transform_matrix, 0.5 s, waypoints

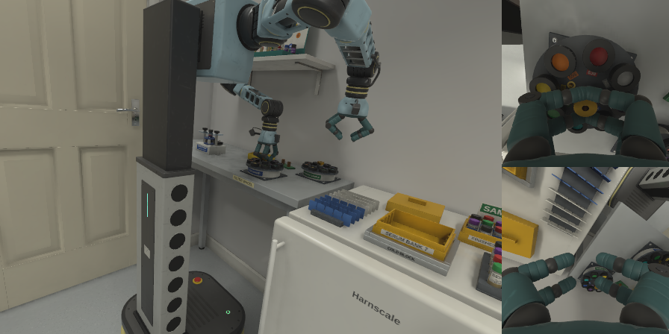R 271 -421 1048, 15 9 -98, -50 86 0, 24, tips 18 -20 109, 19 20 109, -19 20 109, -19 -20 109. L 280 -98 900, 0 0 -100, 98 21 0, 0, tips 19 4 107, 19 -2 107, -19 -4 108, -19 4 108. Base. Camera -475 -759 1130, 69 68 -25, 71 -69 11
right matrix: -0.851 -0.503 0.152 0.271 -0.495 0.864 0.087 -0.421 -0.175 -0.001 -0.984 1.048; gripper: 0.024; thumb: 0.018 -0.020 0.109; index: 0.019 0.020 0.109; middle: -0.019 0.020 0.109; ring: -0.019 -0.020 0.109
left matrix: -0.213 0.977 0.000 0.280 0.977 0.213 0.001 -0.098 0.001 0.001 -1.000 0.900; gripper: 0.000; thumb: 0.019 0.004 0.107; index: 0.019 -0.002 0.107; middle: -0.019 -0.004 0.108; ring: -0.019 0.004 0.108
base: 0.000 0.000 0.000

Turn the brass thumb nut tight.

right matrix: -0.851 -0.503 0.153 0.270 -0.495 0.864 0.086 -0.421 -0.175 -0.002 -0.984 1.048; index: 0.019 0.019 0.109
left matrix: -0.786 0.619 0.006 0.280 0.619 0.786 0.000 -0.098 -0.005 0.003 -1.000 0.900; gripper: 0.020; thumb: 0.019 0.017 0.110; index: 0.019 -0.019 0.110; middle: -0.019 -0.018 0.109; ring: -0.019 0.021 0.109
